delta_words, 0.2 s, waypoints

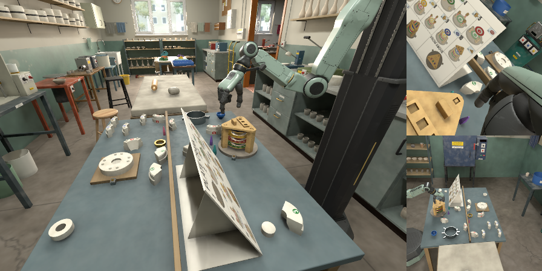R 130 303 829, 7 100 3, -82 7 -56, 53, tips 20 7 149, 20 107 150, 8 53 90, -13 49 79. Base. Camera 501, 0 48 88, 100 1 0

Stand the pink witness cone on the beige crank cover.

R left 10 down 4 away 61 ccw 18 tipleft 1 close 22t501514481i502483480m500500500r500500499
